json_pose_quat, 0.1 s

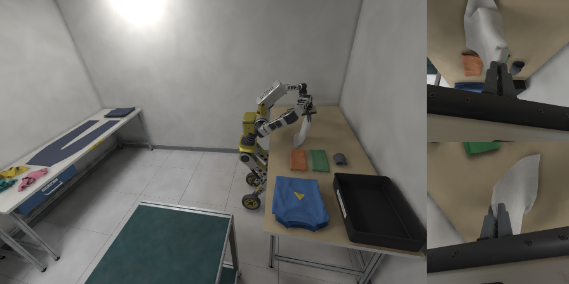R 436 -52 1062, 20 10 -97, -98 0 -20, 3. L 424 152 1073, 17 -47 -86, 98 -1 20, 4. Base. Camera 148 -1687 1913, -29 79 -54, 96 26 -13
{"right": {"position": [0.436, -0.052, 1.062], "rotation": [0.107, -0.705, 0.700, -0.034], "gripper": 0.003}, "left": {"position": [0.424, 0.152, 1.073], "rotation": [0.239, 0.701, 0.664, -0.104], "gripper": 0.004}, "base": [0.000, 0.000, 0.000]}

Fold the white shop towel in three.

{"right": {"position": [0.453, -0.053, 1.052], "rotation": [0.110, -0.705, 0.699, -0.037], "gripper": 0.000}, "left": {"position": [0.443, 0.152, 1.063], "rotation": [0.240, 0.701, 0.664, -0.102], "gripper": 0.002}}
